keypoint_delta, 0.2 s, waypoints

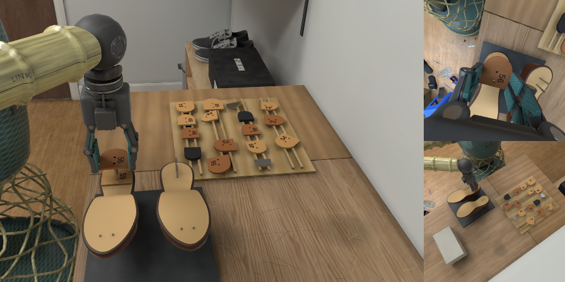R -173 490 633, 0 100 0, 99 0 14, 56. Base. Camera 655, 2 58 82, 100 -3 0

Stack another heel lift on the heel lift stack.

R500502500510501501490501499 B500500500
